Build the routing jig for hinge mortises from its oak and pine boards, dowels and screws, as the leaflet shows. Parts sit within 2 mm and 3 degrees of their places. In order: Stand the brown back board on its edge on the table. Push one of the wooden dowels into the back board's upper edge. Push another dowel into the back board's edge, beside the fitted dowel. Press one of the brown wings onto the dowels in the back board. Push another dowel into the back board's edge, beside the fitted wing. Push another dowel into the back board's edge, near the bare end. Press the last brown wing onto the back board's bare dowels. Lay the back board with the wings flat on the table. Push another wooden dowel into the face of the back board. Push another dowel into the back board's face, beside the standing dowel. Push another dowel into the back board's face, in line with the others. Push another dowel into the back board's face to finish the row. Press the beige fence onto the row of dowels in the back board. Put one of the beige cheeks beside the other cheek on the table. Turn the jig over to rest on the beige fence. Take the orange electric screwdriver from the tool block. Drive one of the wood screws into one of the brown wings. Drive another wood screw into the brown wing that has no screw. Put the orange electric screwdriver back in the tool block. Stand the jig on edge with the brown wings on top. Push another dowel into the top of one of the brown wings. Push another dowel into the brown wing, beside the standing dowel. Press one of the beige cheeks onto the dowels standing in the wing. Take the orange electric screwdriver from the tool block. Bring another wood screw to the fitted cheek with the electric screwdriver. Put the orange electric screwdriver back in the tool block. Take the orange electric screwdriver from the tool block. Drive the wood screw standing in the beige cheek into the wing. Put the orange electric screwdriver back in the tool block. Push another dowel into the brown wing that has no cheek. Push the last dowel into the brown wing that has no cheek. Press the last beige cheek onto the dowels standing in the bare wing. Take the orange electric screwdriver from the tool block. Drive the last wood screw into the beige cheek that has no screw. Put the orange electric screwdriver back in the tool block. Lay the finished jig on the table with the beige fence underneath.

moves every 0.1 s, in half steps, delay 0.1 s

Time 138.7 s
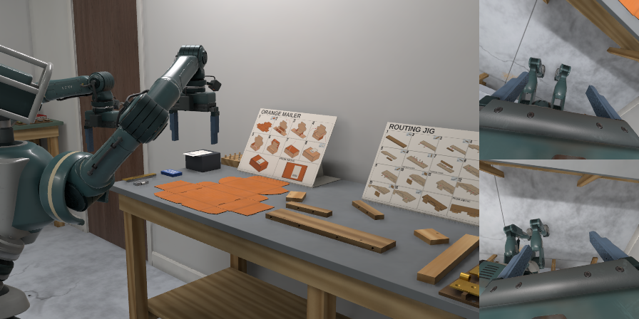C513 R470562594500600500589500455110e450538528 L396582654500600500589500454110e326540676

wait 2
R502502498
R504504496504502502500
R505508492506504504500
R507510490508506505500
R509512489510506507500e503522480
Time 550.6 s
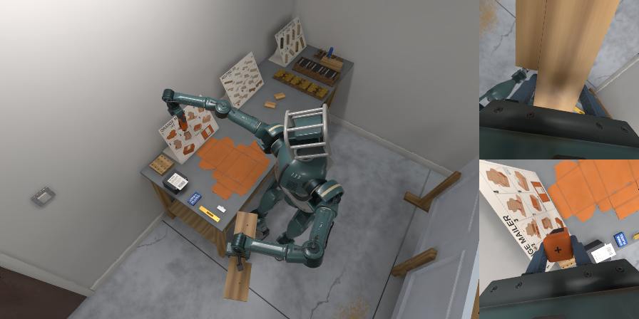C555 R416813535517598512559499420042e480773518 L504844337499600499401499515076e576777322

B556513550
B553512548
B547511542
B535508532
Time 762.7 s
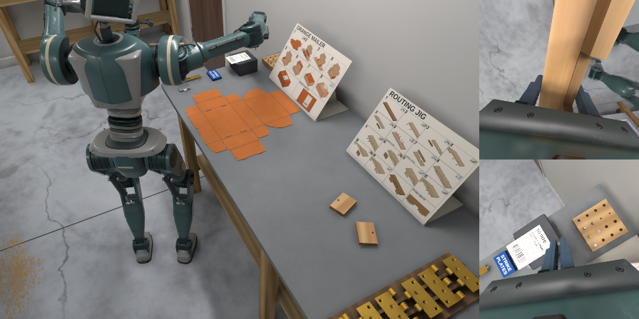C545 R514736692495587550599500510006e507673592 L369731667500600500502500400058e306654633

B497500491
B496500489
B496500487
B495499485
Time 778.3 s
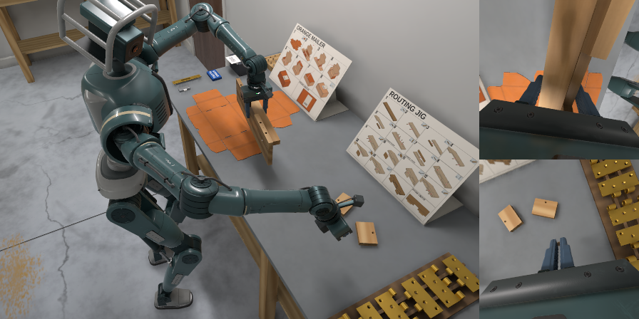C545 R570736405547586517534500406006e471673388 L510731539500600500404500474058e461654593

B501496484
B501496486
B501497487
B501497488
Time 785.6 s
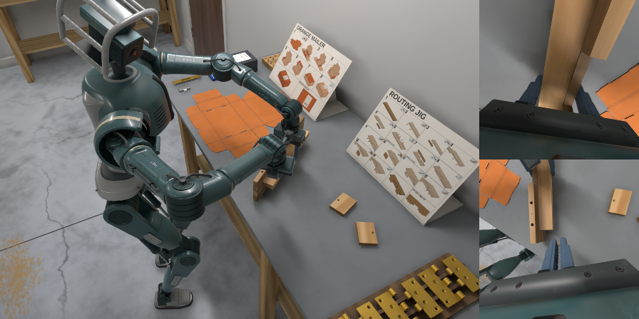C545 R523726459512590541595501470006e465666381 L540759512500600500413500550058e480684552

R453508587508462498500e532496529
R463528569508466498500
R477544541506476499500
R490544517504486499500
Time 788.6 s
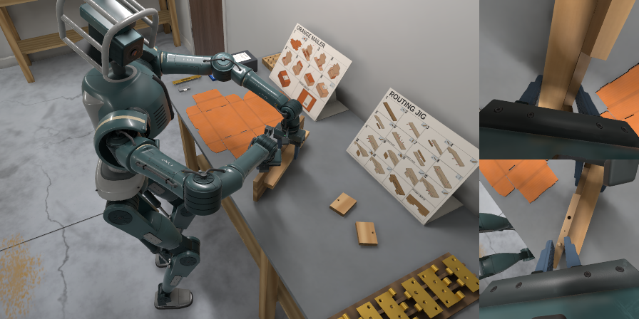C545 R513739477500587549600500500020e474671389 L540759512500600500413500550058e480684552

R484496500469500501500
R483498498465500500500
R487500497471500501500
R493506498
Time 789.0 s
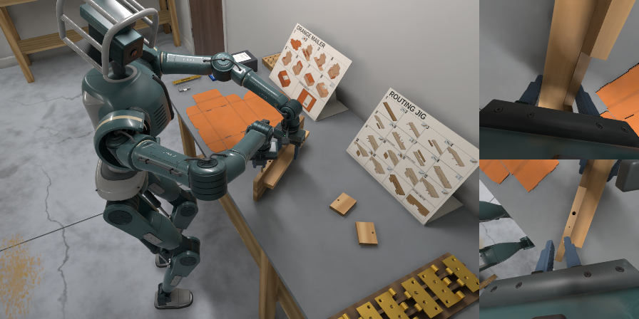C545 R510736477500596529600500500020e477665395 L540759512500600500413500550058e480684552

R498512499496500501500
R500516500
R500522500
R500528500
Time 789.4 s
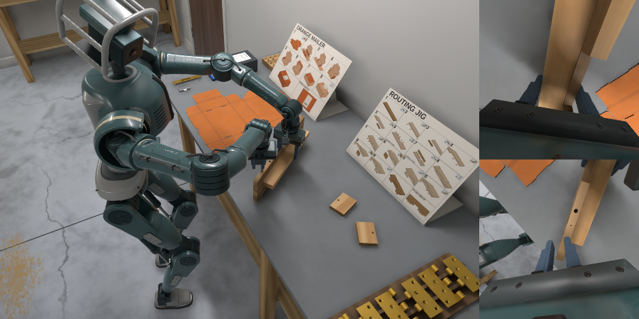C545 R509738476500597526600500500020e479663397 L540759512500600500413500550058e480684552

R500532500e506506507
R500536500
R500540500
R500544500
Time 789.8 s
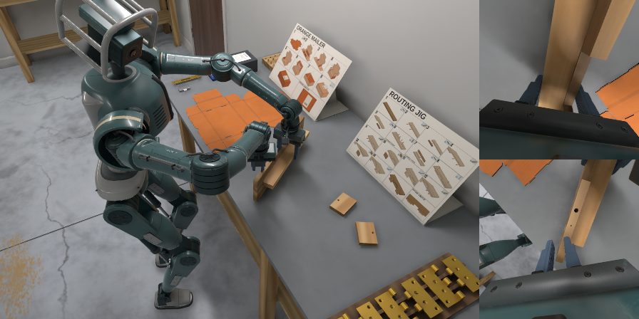C545 R509740476501596526600499500020e479663397 L540759512500600500413500550058e480684552

R500548500
R500554500
R500554500 L500504498500500500500
R498552500
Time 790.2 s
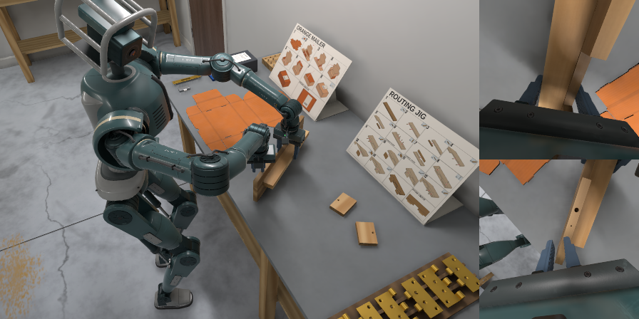C545 R510742476502596527600498500019e479664398 L540759512500600500413500550058e480684552

R504502501500500502500 L504504501
hold
hold
hold
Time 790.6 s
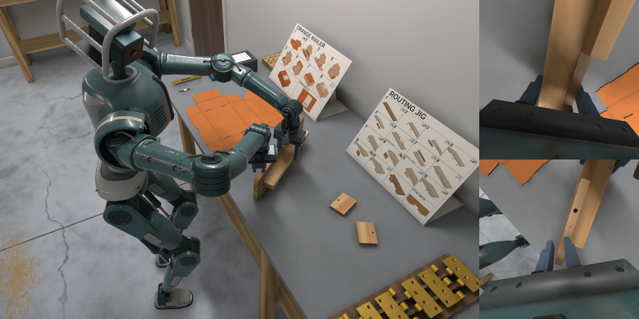C545 R510742476502596527600498500020e479665397 L540759512499600501413499549058e480684552

hold
hold
R500504500
R500504500500500500500
hold
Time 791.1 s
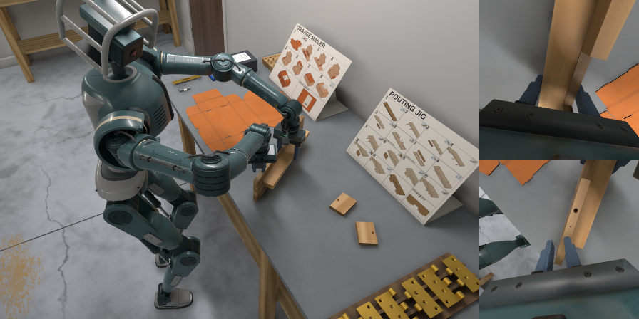C545 R510742477502596527600498500020e479665397 L540759512500600501413499550058e480684552

hold
hold
hold
hold
hold
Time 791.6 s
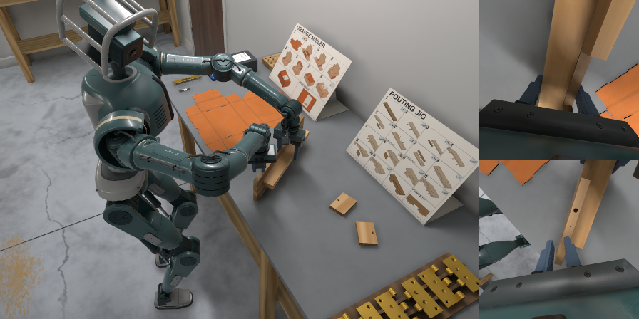C545 R510742476502596527600497500020e479665397 L540759512500600501413499550058e480684552

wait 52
R500478498
R502454491 L504500501
R506444464 L502476501
R508456430 L502446501
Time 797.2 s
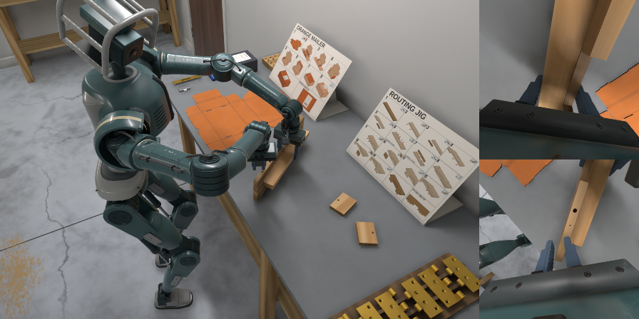C545 R510739476502596527600498500020e478663396 L540759512499600501413499550058e480684552

R509476407 L500412500
R509496399 L498394499
R511506401e449516451 L500386500
R510508411e456514461 L500386500
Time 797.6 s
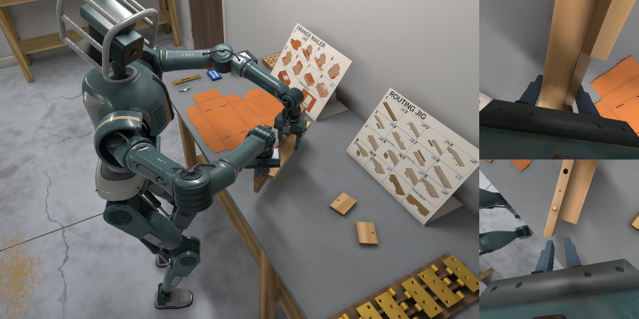C545 R512732458502596527600498500020e467664384 L540745512501600500413500550058e480675555

R506506431e464510472 L498394500
R504504448 L498406500
R504502472 L498424500
L500440500
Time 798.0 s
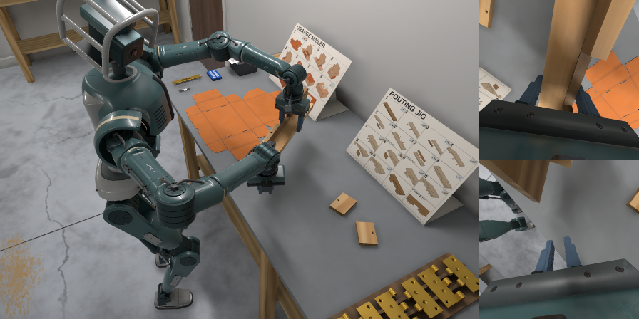C545 R514733443502596527600498500020e459667377 L540723512500600500413500550058e479664556

R500500500 L500466498
hold
hold
L498498500
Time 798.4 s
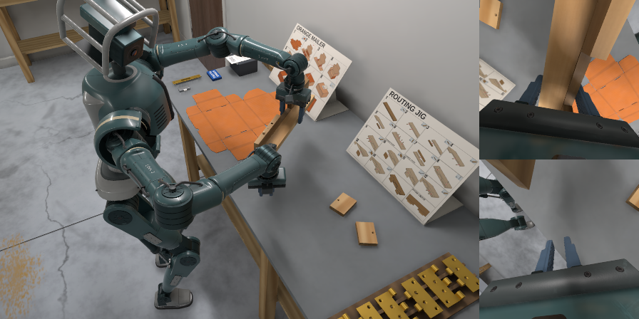C545 R514733442502596527600498500020e459667377 L540715512500600500413500550058e478661554

hold
hold
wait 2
B499501502
B498502505
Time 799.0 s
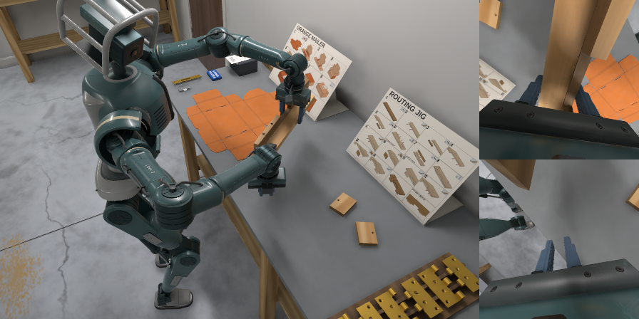C545 R514733442502596527600498500020e459667377 L540715512500600501413500550058e478661555

B498504509
B498505511
B497506513
B496507514
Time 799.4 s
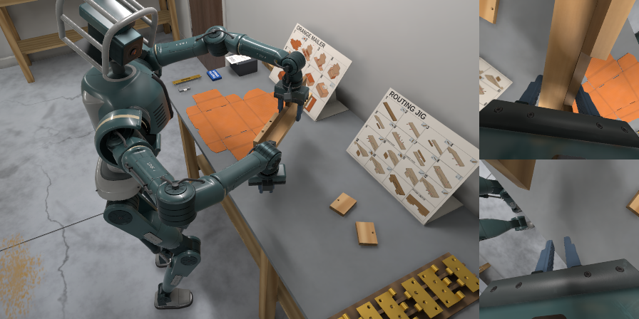C545 R515733446502596527600498502020e461667380 L539715517500600501412500548058e476661558

B495508516
B495508517
B495508517
B496507516
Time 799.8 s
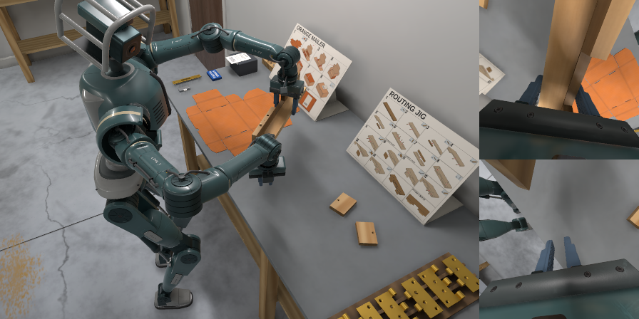C545 R515733454500596527600498507020e464667386 L535715526500600500410500544058e470661564

B496507516
B496507515
B496507514
B497506512
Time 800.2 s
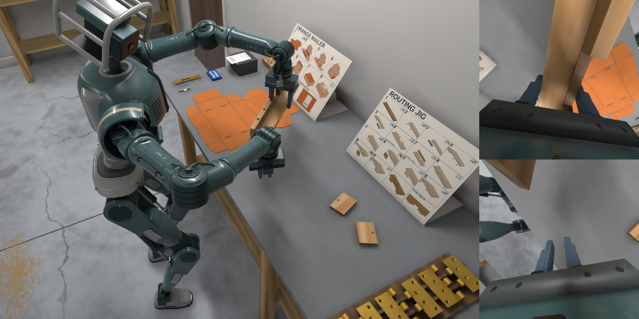C545 R514733462499596527599498512020e466667392 L532716535500600501408500539058e465661570

B498504510
B498503507
B499502504
hold
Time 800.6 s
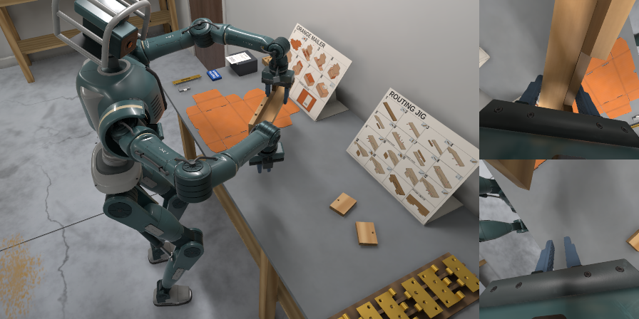C545 R514733468498596527599498515020e468667396 L529716541500600500407500536058e461661574

B500501502
B499501503
B498502506
B497504508
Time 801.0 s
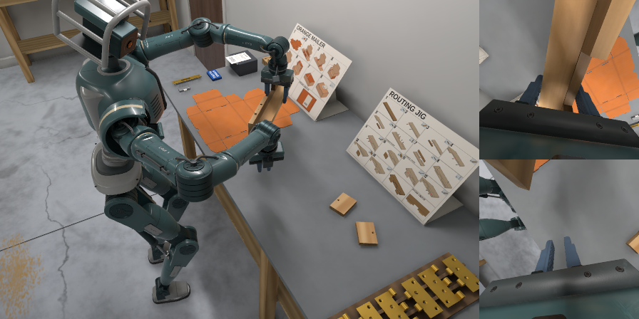C545 R514733469498596527599498515020e469667397 L529716543500600501407500536058e461661575

B497505510
B497506511
B497506513
B496507515
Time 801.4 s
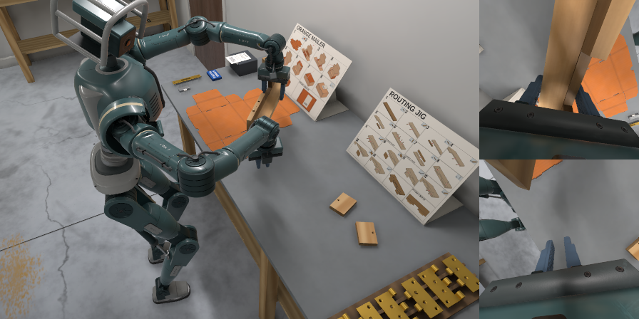C545 R513733474497596527598498518020e470667400 L526716548500600501406500533058e457661578

B496507516
B495508517
B495508517
B495508517
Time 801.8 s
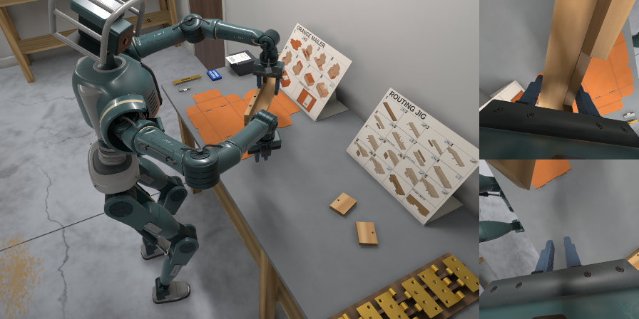C545 R512733482496596527597498523020e472667407 L521716557500600501404500529058e451661584

B496508517
B496508518
B495508517
B495507516
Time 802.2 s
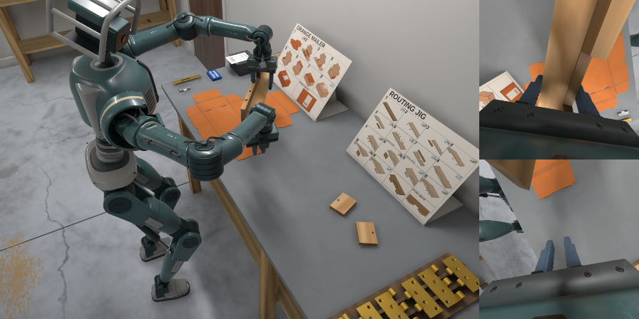C545 R510733491495596527596498527020e474667414 L516716566500600501403500524058e444661590

B496507515
R500500498 B497506514
B497506512
B497505510
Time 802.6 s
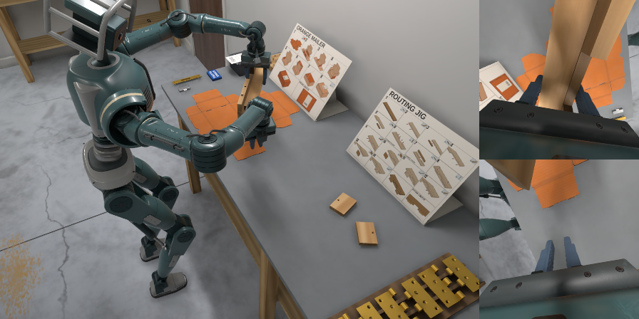C545 R508733499494596526595498532020e476667420 L510716574500600501402500520058e438661595

B498504509
B498503507
B499502504
hold
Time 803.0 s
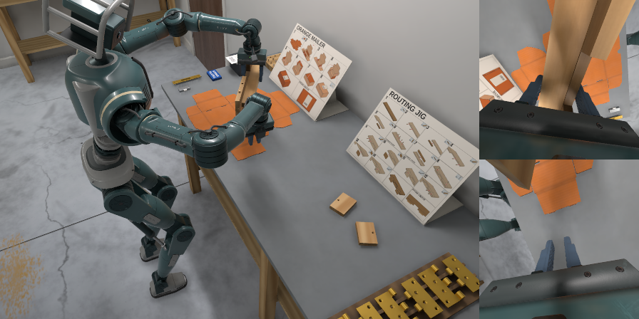C545 R507733504493596526594498534020e477667424 L507716579500600501401500517058e434661597

B500500501
B499501503
B498503507
B497505509
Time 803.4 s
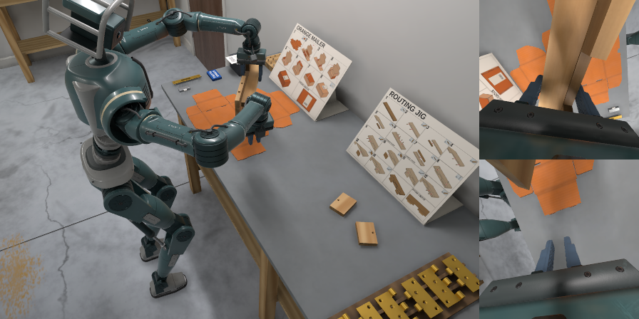C545 R506733504493596526594498535020e477667424 L506716579500600501401500516058e433661598

B497506511
B497506513
B496507515
B495507516
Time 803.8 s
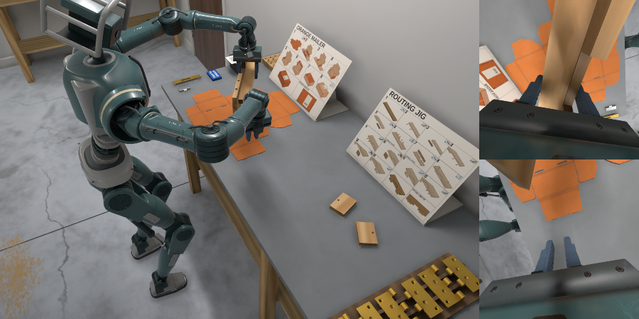C545 R504733510492596526593498538020e477667429 L502716585500600501401500513058e428661601

B495508517
B496508517
B496508517
B496507516
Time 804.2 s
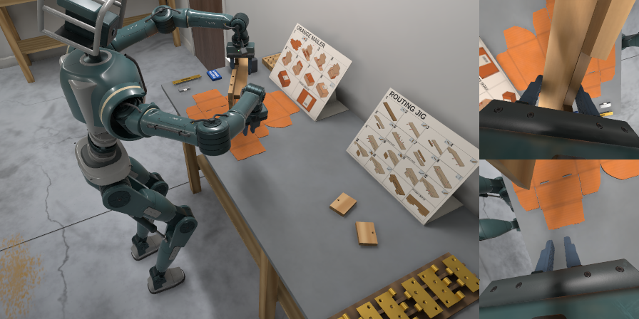C545 R501733518491596525591498542020e478667436 L495715593500600501400500508058e421661605

B496506515
B496506513
B497505511
B498504509
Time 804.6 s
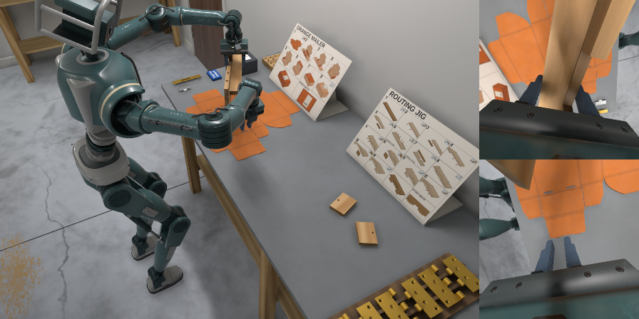C545 R498733526490596525589498546020e479667442 L489716600500600501400500504058e414661609

B498503506
B499502503
B500501502
B500501503
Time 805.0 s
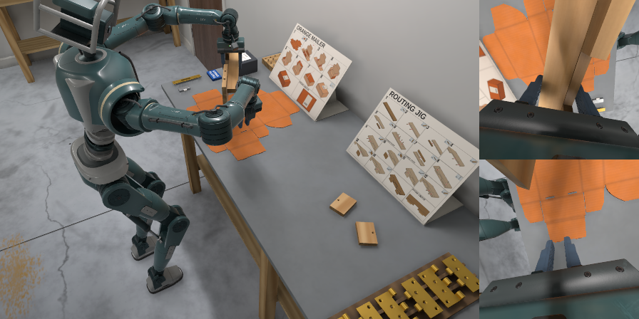C545 R497733529489596525588498548020e479667445 L486716603500600501400500502058e411661610

B498502505
B497504508
B497505510
B497506512
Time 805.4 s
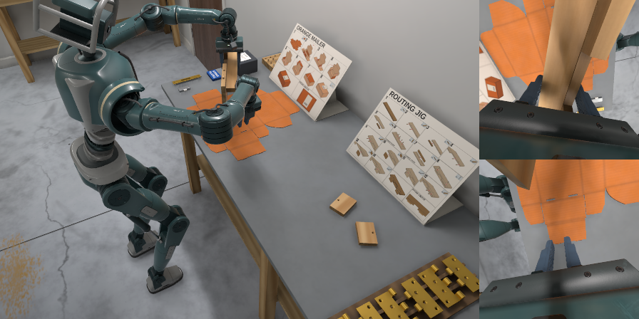C545 R496733530489596525587498549020e479667447 L484716604500600501400500501058e408661611

B496507514
B496507516
B496508517
B496508517
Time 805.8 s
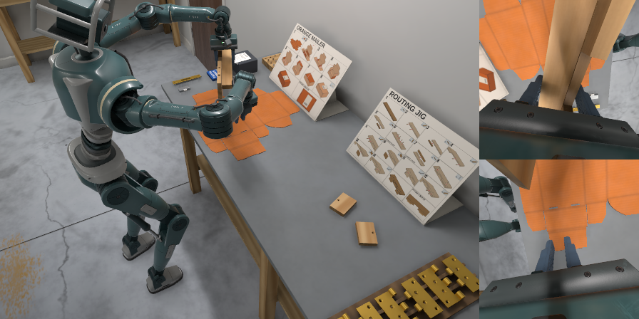C545 R492733537488596524585498553020e479667453 L477716611500600501400500497058e402661614

B495508517
B495507517
B495507516
B496507514
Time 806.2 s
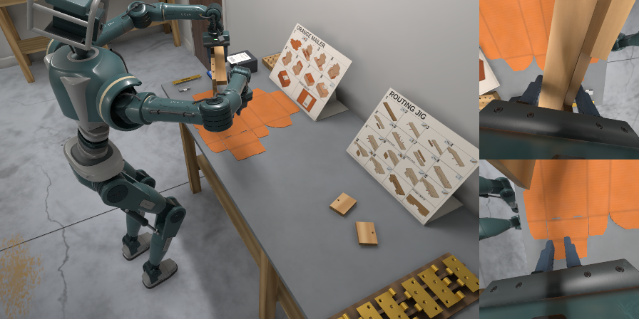C545 R488733545487596524582498557020e479667460 L469716618500600501400500492058e394661617

B497506512
B498505511
B498504508
B498502505
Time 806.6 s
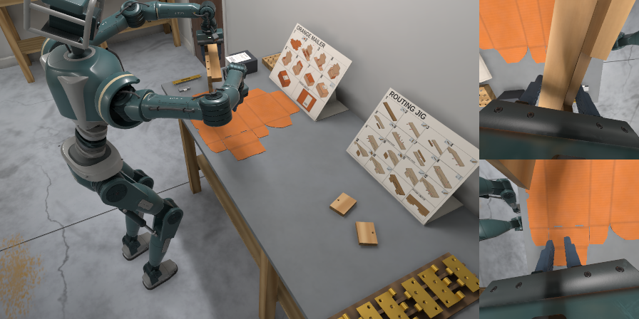C545 R484733551486596523580498560020e478667466 L462716623500600501401500488058e387661620

hold
B499501503
B499504507
B498505511
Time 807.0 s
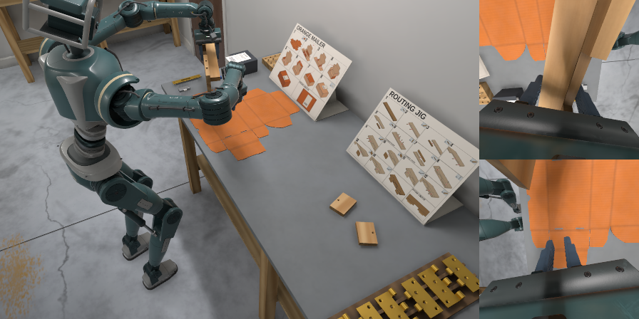C545 R483733552485596523579498561020e478667467 L461715624500600501401500487058e385661620

B498505510
hold
B500501502
B501500503
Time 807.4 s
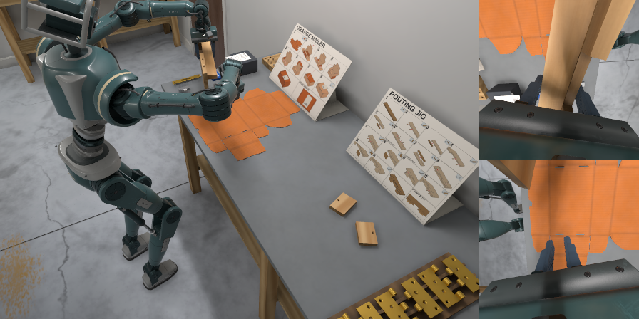C545 R480733557485596522578498563020e478667471 L456715628500600501401500484058e381661621

B503500506
B505501508
B506501510
B506501512
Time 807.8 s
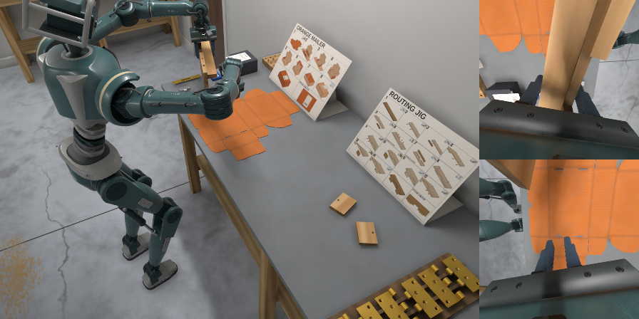C545 R480733558485596522577498564020e479667474 L455715629500600501401500483058e380661623

B507502513
B508502515
B509502516
B510502517
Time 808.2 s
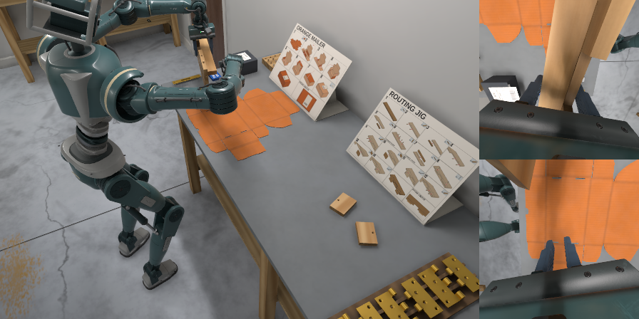C545 R481733566484596522574498567020e483667481 L453715636500600501402500479058e378661626

B510503517
B510503518
B509502518
B509502517
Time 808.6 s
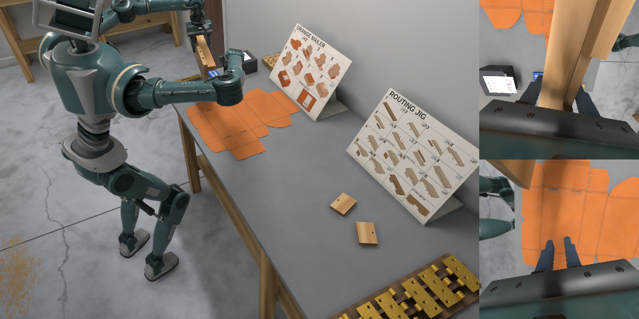C545 R480733577483596521571498571020e487667491 L449716645500600501403500474058e375661631

B509502516
B509502515
B508502513
B507501512
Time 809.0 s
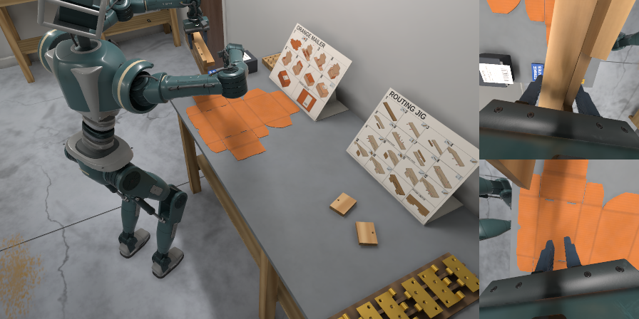C545 R480733585482596520568498574020e490667501 L446716652500600501405500470058e372661635

B505501511
B504501509
B503501506
B503501504
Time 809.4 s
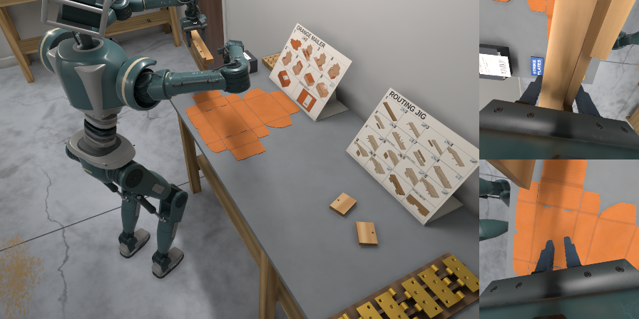C545 R479733592481596519565498576020e492667508 L442716658500600501406500466058e370661638

hold
B501500501
B501500503
B503500506
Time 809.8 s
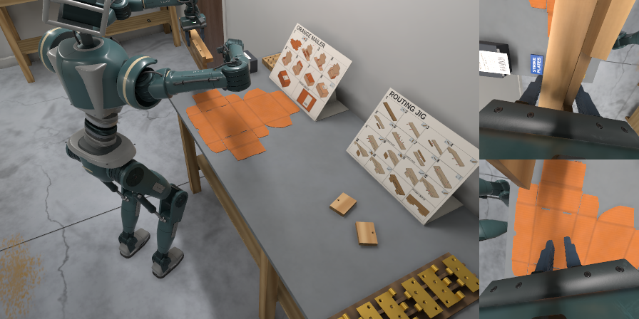C545 R479733594481596519564498576020e493667509 L442716659500600501406500466058e369661639

L500496500498500500500 B505501509
B507502511
B507502513
B508502514
